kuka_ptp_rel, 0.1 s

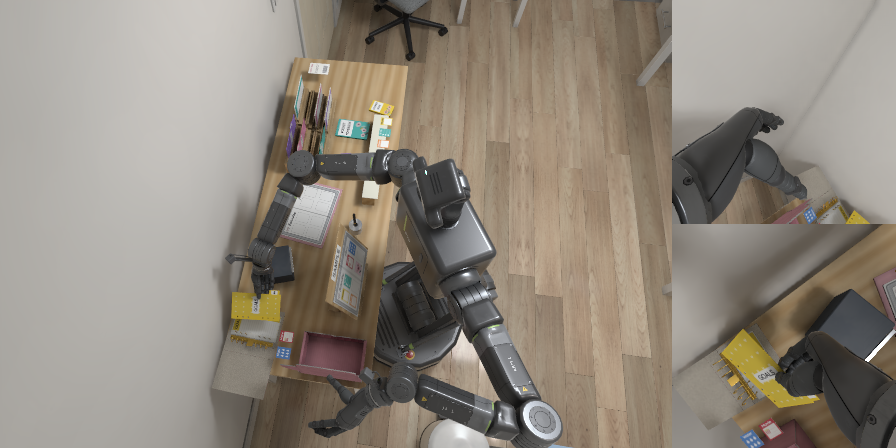R joints 77 32 -94 76 79 -58 147, 584 -111 118, 29 73 -61, 2 -65 -76, 0, tips 15 43 123, 21 54 125, 3 51 124, -13 49 121, -27 49 109. L joints 0 105 16 129 61 -52 129, 464 324 465, 62 -53 -58, -64 -77 2, 96, tips 15 12 123, 21 -106 124, 4 -106 125, -13 -107 122, -28 -104 102. Torso joints 376. Base. Camera 385 420 1705, -8 -40 -91, -94 33 -6

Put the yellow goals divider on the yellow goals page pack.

R: PTP_REL {A1 -1.81, A2 -1.96, A3 0.77, A4 -3.56, A5 1.15, A6 2.38, A7 -0.62}
L: PTP_REL {A1 0.02, A2 0.06, A3 0.04, A4 -0.01, A5 0.08, A6 -0.01, A7 -0.01}
